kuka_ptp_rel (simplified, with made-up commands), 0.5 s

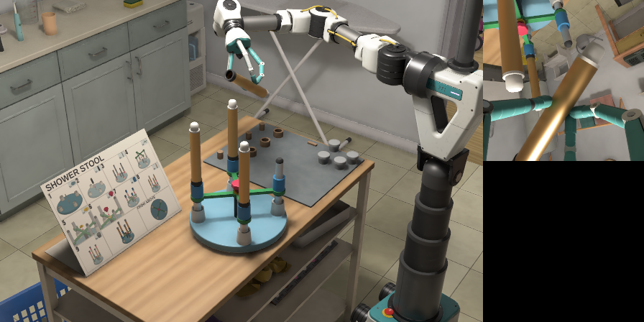R joints 87 107 -82 85 -30 90 50, 371 -489 431, 36 79 -50, -50 61 61, 21, tips 0 -23 197, 3 13 195, -4 13 195. Torso joints 417. Base. Camera 1709 919 1383, -57 -62 -54, -74 68 0

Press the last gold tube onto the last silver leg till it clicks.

PTP_REL {A1 -3.58, A2 2.41, A3 -2.26, A4 5.13, A5 7.44, A6 -5.34, A7 15.70}
GRIP(45.3)
